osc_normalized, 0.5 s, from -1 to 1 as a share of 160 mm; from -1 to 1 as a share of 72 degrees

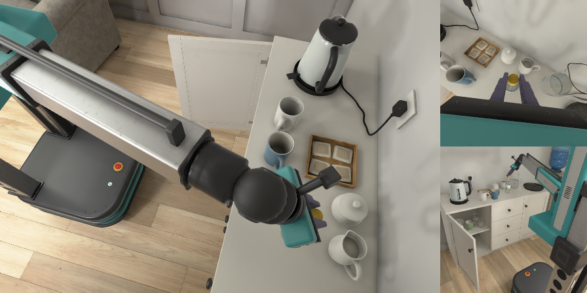R 1009 -180 1024, 53 24 -82, 42 -91 0, 31. Camera 840 -374 1612, -10 45 -89, 97 26 2

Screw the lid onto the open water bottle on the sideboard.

[-0.001, 0.001, -0.002, 0.000, -0.002, -0.434, 0.67]
